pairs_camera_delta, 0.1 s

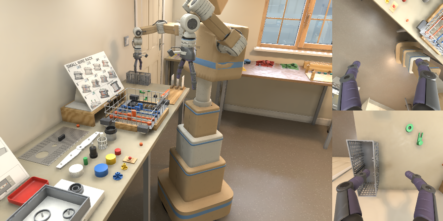R -237 -348 2038, -3 91 42, -30 39 -87, 83, tips 0 -50 146, 0 50 147. L 85 -128 1032, -3 90 43, -38 -41 83, 126, tips 0 75 146, 0 -74 147. Base. Camera 725, 3 -90 -43

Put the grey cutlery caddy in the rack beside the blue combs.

R: position x=-8 y=-14 z=+50 rotation rx=+0.5 ry=-0.1 rz=+0.2 grip=+1 thumb thumb_x=+0 thumb_y=+0 thumb_z=+0 index index_x=+0 index_y=+0 index_z=+0 | L: position x=+0 y=+0 z=+0 | base forward=+0 left=+0 turn_left=+0.0
